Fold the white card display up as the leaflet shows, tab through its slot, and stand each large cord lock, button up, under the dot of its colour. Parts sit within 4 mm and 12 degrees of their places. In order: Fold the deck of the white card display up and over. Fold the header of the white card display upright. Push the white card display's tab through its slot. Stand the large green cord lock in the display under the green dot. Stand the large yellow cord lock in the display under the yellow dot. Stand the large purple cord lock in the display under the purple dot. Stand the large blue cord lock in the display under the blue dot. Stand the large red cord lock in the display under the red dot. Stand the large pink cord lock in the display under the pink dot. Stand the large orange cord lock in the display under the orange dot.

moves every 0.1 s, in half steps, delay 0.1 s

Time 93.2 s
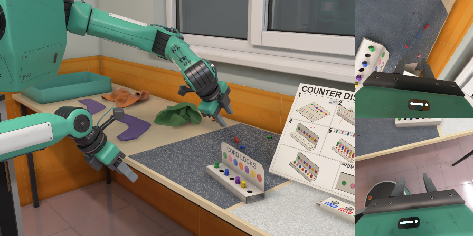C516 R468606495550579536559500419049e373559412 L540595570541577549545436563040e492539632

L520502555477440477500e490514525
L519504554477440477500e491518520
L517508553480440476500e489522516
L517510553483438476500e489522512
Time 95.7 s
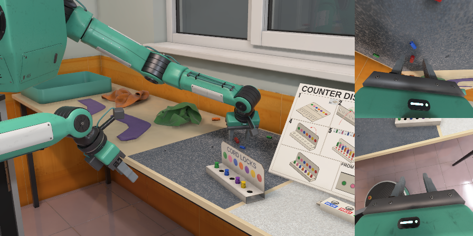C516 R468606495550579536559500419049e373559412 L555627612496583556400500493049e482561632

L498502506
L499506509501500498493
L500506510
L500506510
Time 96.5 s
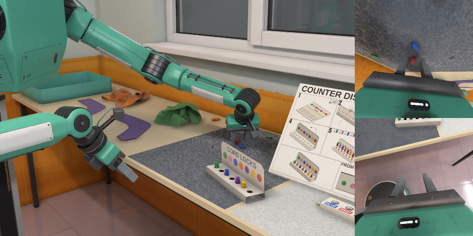C516 R468606495550579536559500419049e373559412 L556629615497583556400500493030e481561632

L499506512
L500506510
L499506509
L498504511
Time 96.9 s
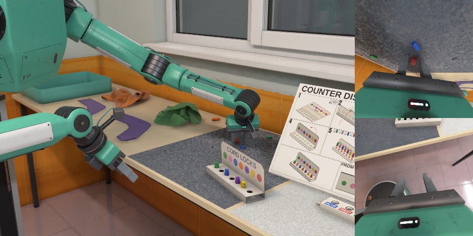C516 R468606495550579536559500419049e373559412 L556631617497583556400500493030e481562633

L498504511500502500497
L498502511500502500497
L496502509
L496502509
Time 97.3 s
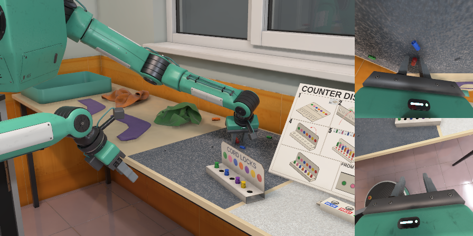C516 R468606495550579536559500419049e373559412 L556632619497583556400500494027e480562634

L497504508
L498504511
L499498502
hold
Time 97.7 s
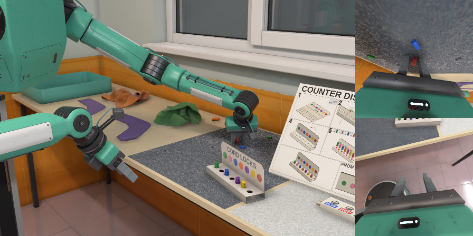C516 R468606495550579536559500419049e372559412 L555633619497583556400500494027e480562635

L498498499
hold
hold
hold
L499498502498500499483
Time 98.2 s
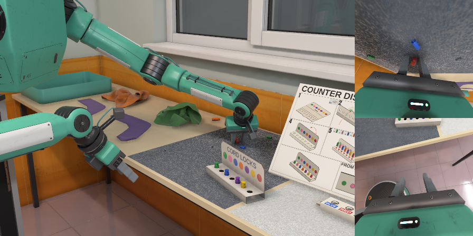C516 R468606495550579536559500419049e373559412 L555633619497583556400500494027e480563634

hold
hold
hold
hold
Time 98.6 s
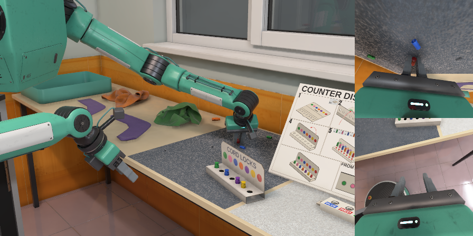C516 R468606495550579536559500419049e373559412 L556632619497583556400501494013e480563635

L497500501500500500497
L497500501500500500506
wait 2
L498472496
L498444489499502502500
L500428483499512504500
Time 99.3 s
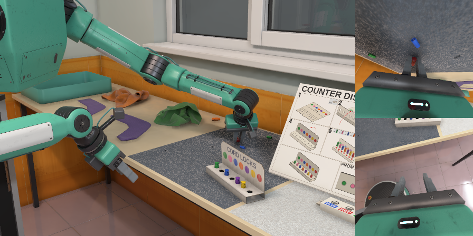C516 R468607495550579536559500419049e373559412 L556629618497583556400501495013e480562635

L496430478500524510500
L496436471500542517500
L495442465500556522500e510474517
L494448459500564524500e511472515
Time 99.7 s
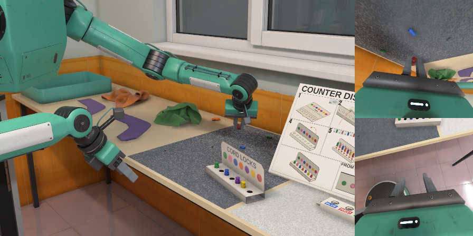C516 R468606495550579536559500419049e373559412 L555616613503583556402492517013e482559639

L495454455503564524500e512474508
L494460452503564524500
L492464448506564523500
L491466445508564523500
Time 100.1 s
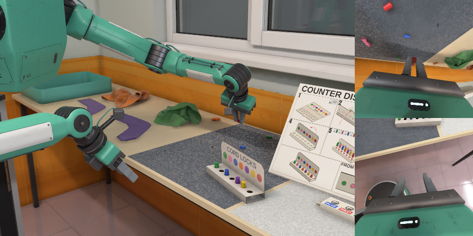C516 R468606495550579536559500419049e373559412 L554607603514584553423476559013e484554642

L492470441510564521500
L492472438511564522500
L490474437512564521500e519472479
L491476435515564520500
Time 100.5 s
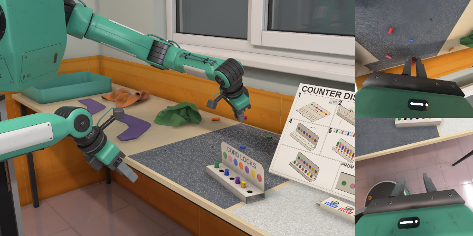C516 R468606495550579536559500419049e373559412 L552601591525583550462461584013e486550640

L491478435517562521500
L490482430518562520500
L488484429519562518500
L488486429522562518500
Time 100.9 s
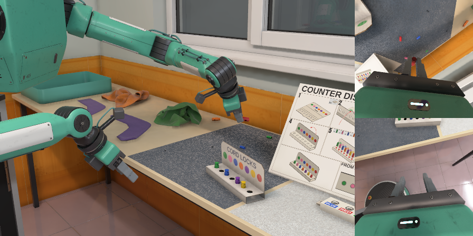C516 R468606495550579536559500419049e373559412 L551597576536581546508448585013e490544635

L488486429524562519500
L488490429525562517500e515472454
L488492429526562515500
L488494429529560515500
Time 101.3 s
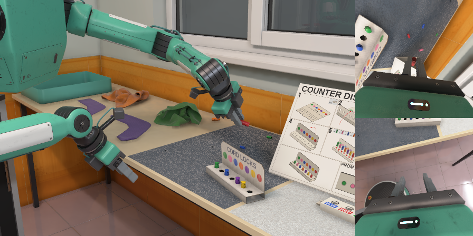C516 R468606495550579536559500419049e373559412 L548595561546579542549439562013e492540626

L488496429531560514500
L490500430533558513500
L490502430534558511500
L488504433535558512500
